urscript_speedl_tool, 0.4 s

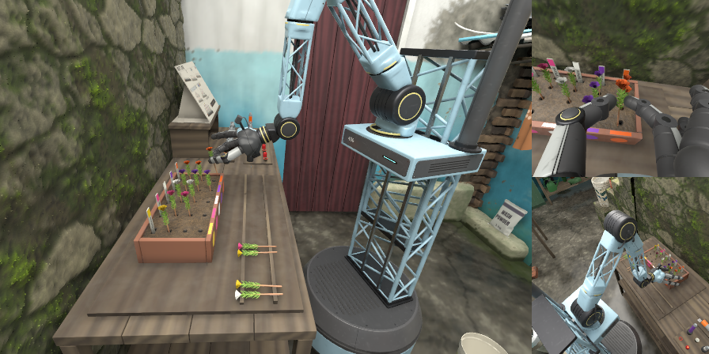R -166 367 888, -90 43 -7, -10 -7 99, 10, tips 0 -18 175, 30 115 164, 0 16 178, -30 116 164. Camera 553, 2 44 90, 100 -4 0

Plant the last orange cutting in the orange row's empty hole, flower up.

speedl(in_tool([-0.012, 0.026, 0.015, -0.09, 0.26, 0.03]), a=5)
rq_move(243)
set_thumb([0.000, 0.000, 0.000])
set_index([0.000, 0.000, 0.000])
set_middle([0.000, 0.000, 0.000])
set_ring([0.000, 0.000, 0.000])
